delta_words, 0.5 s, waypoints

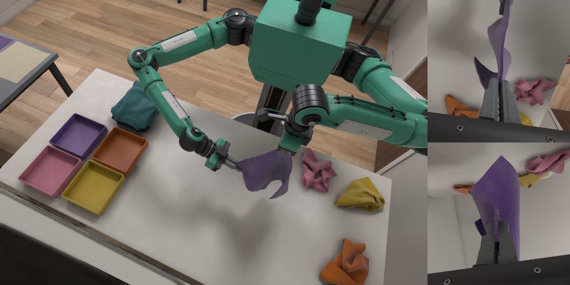R 130 860 393, 86 38 -35, 38 -1 93, 3. L 229 647 355, 0 100 0, 39 0 92, 3. Base. Camera 1049, 3 86 50, 100 -4 0

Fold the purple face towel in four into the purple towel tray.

R left 7 up 10 away 12 tipaway 2 tipleft 4 open 1 L right 9 up 1 away 5 tipaway 1 tipleft 3 open 1 B500500500
